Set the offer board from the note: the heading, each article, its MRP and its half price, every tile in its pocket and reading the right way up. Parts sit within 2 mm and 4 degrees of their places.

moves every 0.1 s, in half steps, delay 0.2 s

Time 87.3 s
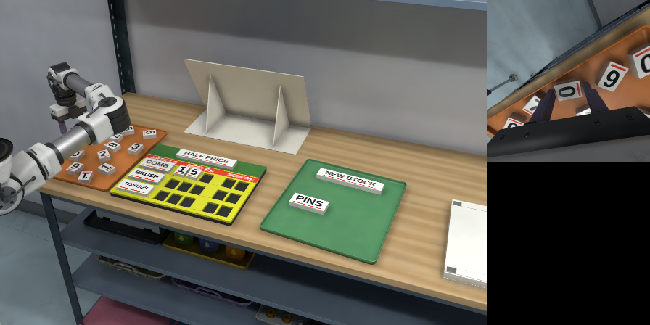C533 R352730641500600500565500576054e408672570

hold
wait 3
R500492500
R500484500
R500474500
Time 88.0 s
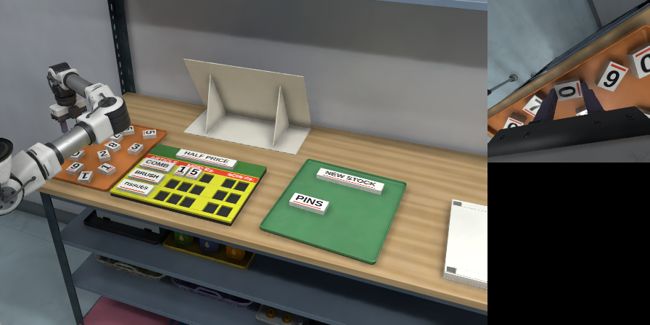C533 R352730641500600500565500576045e408672570

R500466498
R505464495500504500500
R514468493500510500500
R524476487500516500500
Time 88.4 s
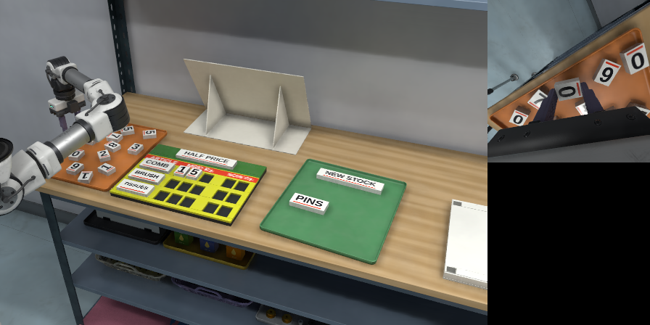C533 R352724641500600500565500576045e408669570

R533484481500522500500
R545490475500530500500
R551494473500534500500
R554498471498536501500
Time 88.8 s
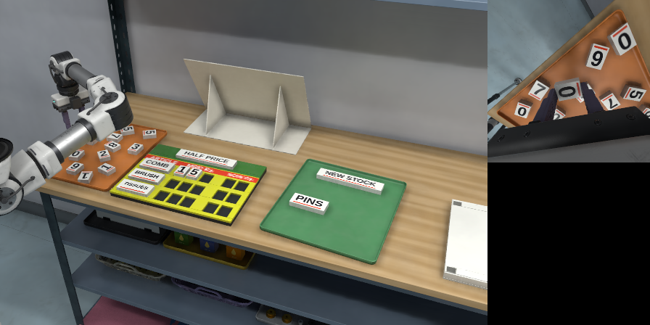C533 R358719637500600500575500566045e412666566

R552500469498536501500
R554500470500536500500
R554500471500536500500
R554500471500536500500
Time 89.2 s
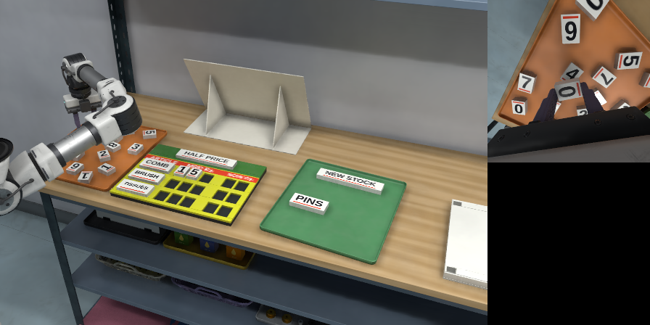C533 R370719631500600500590500543045e419665557

R554500470500536500500
R554498470498536500500
R554498471498536500500
R552500471500536500500
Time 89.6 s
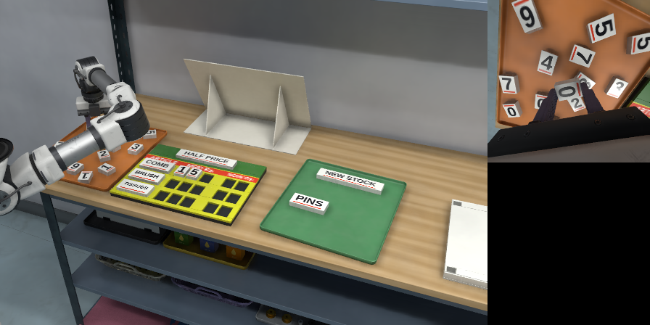C533 R382719624500600500599500516045e426663547

R552502469500536500500e523504454
R554500470500536500500e521504454
R554500471500536500500e517496455
R554500471498536500500
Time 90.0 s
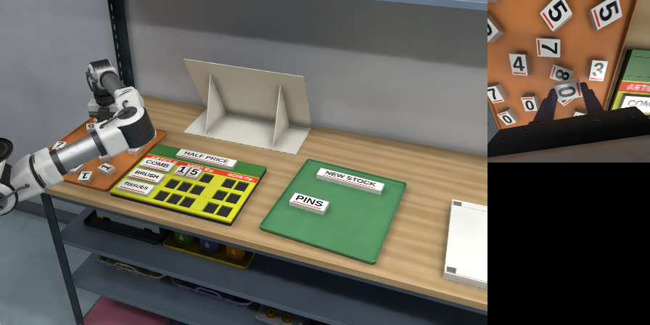C533 R394719618500600500599500489045e431662537

R554500470498536500500
R554500470500536500500
R554500470500534500500
R554500470500536500500
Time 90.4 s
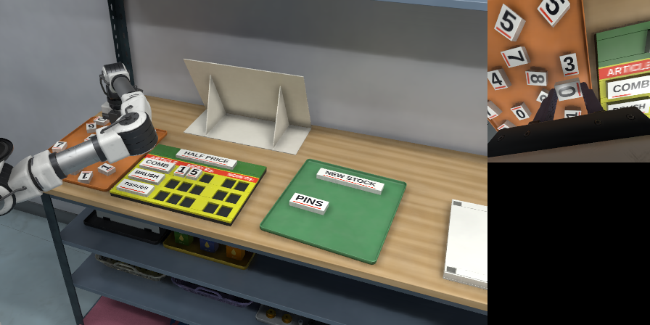C533 R405719611500600500593500462045e434661527

R554500471500536500500
R554500471500536500500
R554500471500536500500
R554500470500536500500
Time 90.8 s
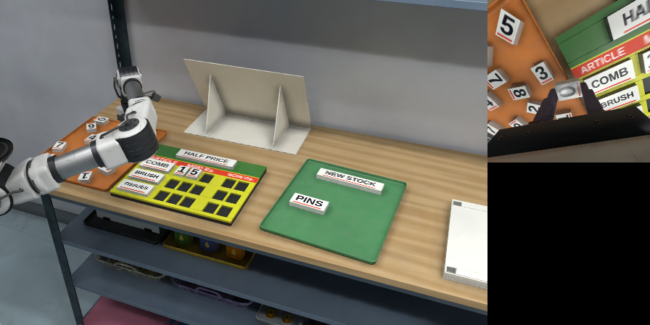C533 R417719605500600500579500439045e436660518

R554500470500536500500
R554500470500536500500
R552500471498536500500
R552500471498536500500
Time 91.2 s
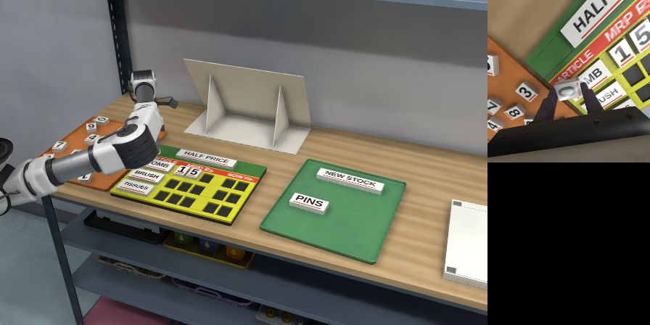C533 R429719598500600500559500419045e437660509

R554500470500536500500
R554500470500536498500
R554498470500536498500
R554498471500534500500
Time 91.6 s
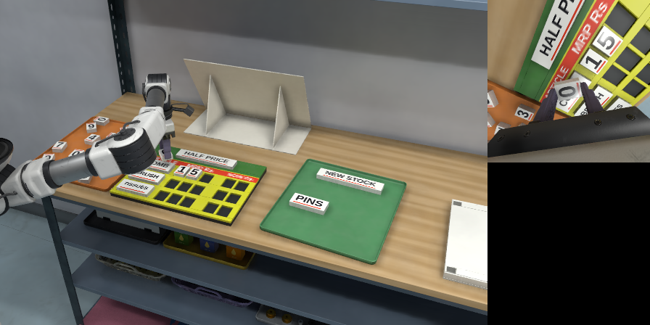C533 R441719591500600500534500406045e437659502

R554500471500534500500
R554500470500536500500
R554500470500536500500
R554500471500536500500
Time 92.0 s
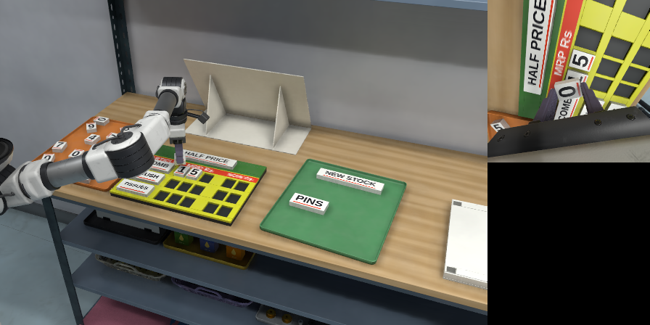C533 R453719585500600500508500400045e437658497

R552500471500536500500
R550504472500534500500
R545506475500530500500e502510490
R535510481500524500500
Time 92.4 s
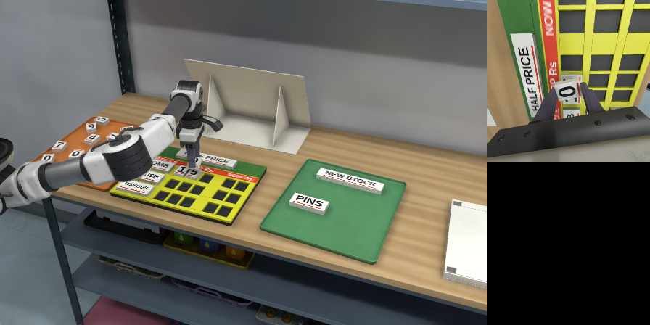C533 R464719578500600500481500402045e437658493

R526512485500518498500
R517510490500512498500
R510508494500506500500
R505508497
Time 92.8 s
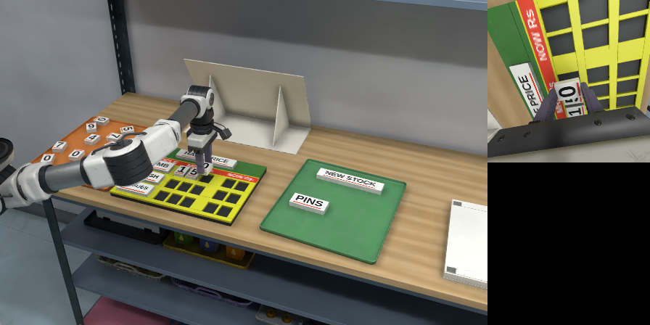C533 R471721575500600500464500407045e437660491

R502510500
hold
hold
R498500500
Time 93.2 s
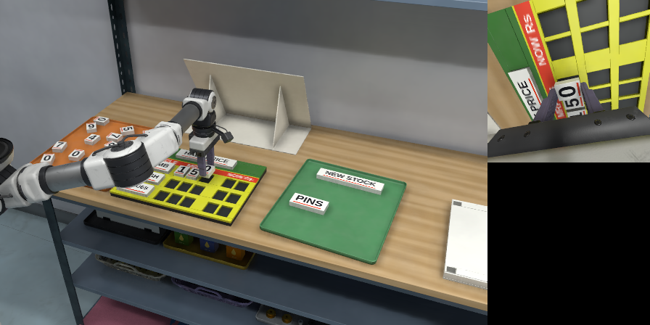C533 R472723574500600500463500407045e437660491

hold
R500500500
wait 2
R498508500
R498516500
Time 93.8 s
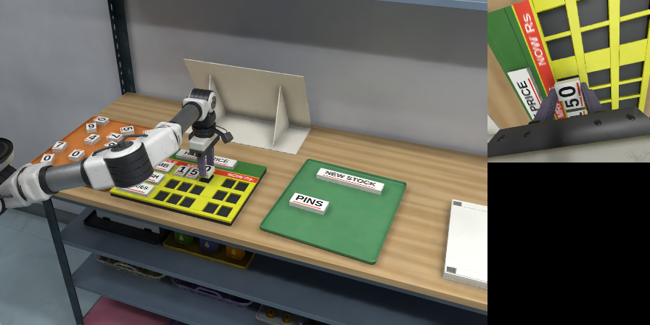C533 R472723574500600500463500407045e437661491

R500516500
R500512500500502500500
R500510500
R500510500
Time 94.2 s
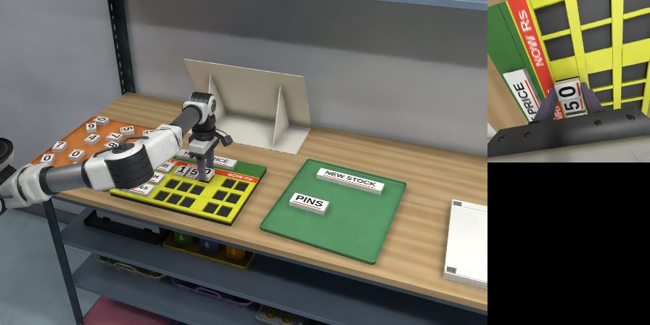C533 R472726574500600500463500407045e437662491

R500510500
R500508500
hold
hold
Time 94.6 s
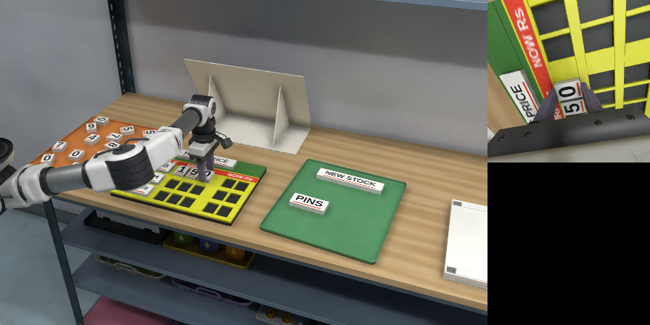C533 R472728574500600500462500407045e438663491

hold
R502500500500500500514
R502500500500500500509
hold
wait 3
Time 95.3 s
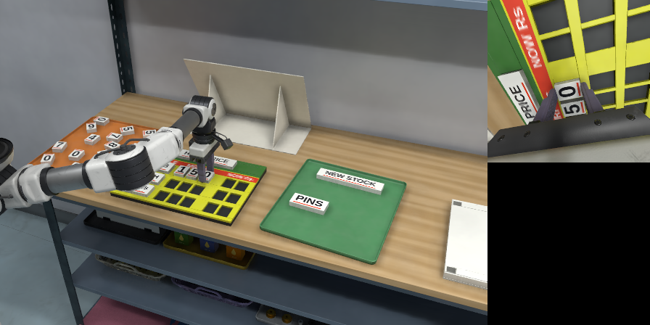C533 R472728574500600500463500407045e438663491

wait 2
R498492500
R498484500
R500476500
R500470500
